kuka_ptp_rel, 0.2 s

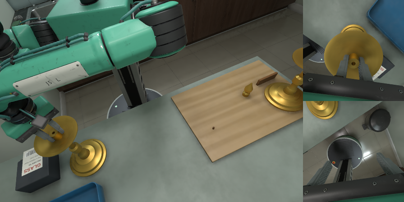R joints 112 54 -77 135 -58 101 -94, 349 -203 267, 0 1 -100, 0 -100 -1, 110. L joints 114 6 -98 83 114 -87 125, 555 -84 231, 0 1 -100, 76 -65 0, 24. Torso joints 553. Camera 772 263 642, -59 -9 -80, 3 99 -13

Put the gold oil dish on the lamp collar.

L: PTP_REL {A1 -0.53, A2 0.04, A3 -0.99, A4 0.76, A5 -0.44, A6 1.33, A7 0.30}
L: GRIP(14.5)
